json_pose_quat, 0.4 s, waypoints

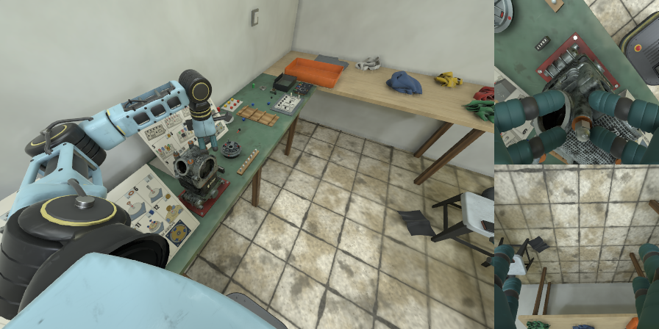R 419 -342 1137, 34 0 -94, 0 100 1, 112, tips 19 -66 131, 19 66 131, -19 66 131, -19 -66 131. L 445 396 1023, 0 0 -100, -66 -75 -1, 18, tips 19 17 109, 19 -17 109, -19 -17 109, -19 19 110. Base. Head 31 49. Camera 119 39 1465, 56 34 -75, 52 -85 0
{"right": {"position": [0.419, -0.342, 1.137], "rotation": [0.172, 0.001, 0.985, 0.002], "gripper": 0.112, "thumb": [0.019, -0.066, 0.131], "index": [0.019, 0.066, 0.131], "middle": [-0.019, 0.066, 0.131], "ring": [-0.019, -0.066, 0.131]}, "left": {"position": [0.445, 0.396, 1.023], "rotation": [0.003, -0.935, 0.356, 0.000], "gripper": 0.018, "thumb": [0.019, 0.017, 0.109], "index": [0.019, -0.017, 0.109], "middle": [-0.019, -0.017, 0.109], "ring": [-0.019, 0.019, 0.110]}, "base": [0.000, 0.000, 0.000], "head": [0.548, 0.850]}

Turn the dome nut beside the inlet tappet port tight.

{"right": {"position": [0.419, -0.339, 1.137], "rotation": [0.171, 0.001, 0.985, 0.002]}, "left": {"position": [0.441, 0.380, 1.023], "rotation": [-0.002, -0.936, 0.352, 0.000], "gripper": 0.017, "index": [0.019, -0.017, 0.108], "middle": [-0.019, -0.016, 0.109], "ring": [-0.019, 0.017, 0.109]}}
